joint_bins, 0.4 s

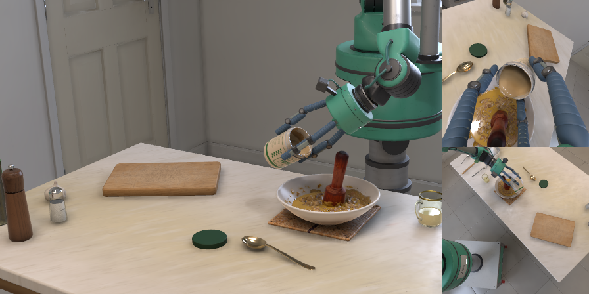R joints -71 32 35 78 -63 64 -101, 489 604 170, 73 -34 -59, 27 -65 71, 81. Torso joints 152. Camera 903 2176 726, -15 -94 -32, -98 17 -4

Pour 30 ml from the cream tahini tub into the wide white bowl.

128 128 128 128 128 128 128 143 128
